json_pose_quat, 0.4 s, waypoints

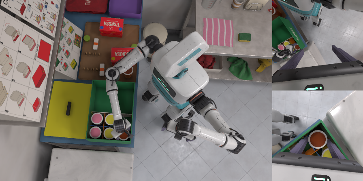R 499 62 115, -1 9 -100, 100 8 0, 84. L 298 273 494, 0 0 -100, -50 87 0, 128. Base. Camera 594 260 1836, -19 -22 -96, -80 60 3
{"right": {"position": [0.499, 0.062, 0.115], "rotation": [0.034, -0.676, -0.735, -0.032], "gripper": 0.084}, "left": {"position": [0.298, 0.273, 0.494], "rotation": [0.000, -0.259, 0.966, 0.000], "gripper": 0.128}, "base": [0.000, 0.000, 0.000]}

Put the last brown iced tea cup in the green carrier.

{"right": {"position": [0.491, 0.050, 0.158], "rotation": [0.032, -0.695, -0.718, -0.020]}}
